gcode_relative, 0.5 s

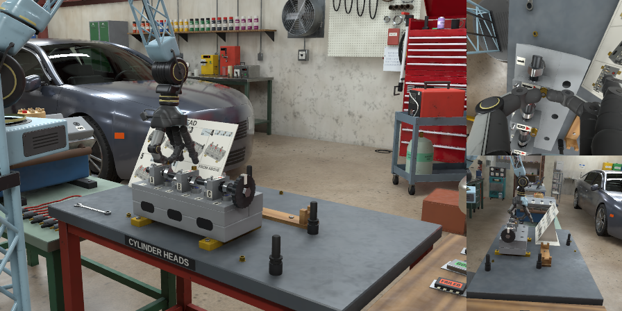R 471 -228 178, -9 1 -100, 99 -11 -9, 7, tips 0 -17 157, 30 112 167, 0 13 160, -30 109 169. Camera -809 -1011 524, 89 39 -21, 40 -92 0

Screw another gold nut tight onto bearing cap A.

G91 G1 X0.6 Y-0.7 Z0.3 A0.1 B-0.4 C-14.2 S0.0
M100 (thumb) 0.0 -0.4 1.0
M100 (index) 0.0 -10.2 5.0
M100 (middle) 0.0 -1.5 -0.7
M100 (ring) 0.0 -3.2 2.2
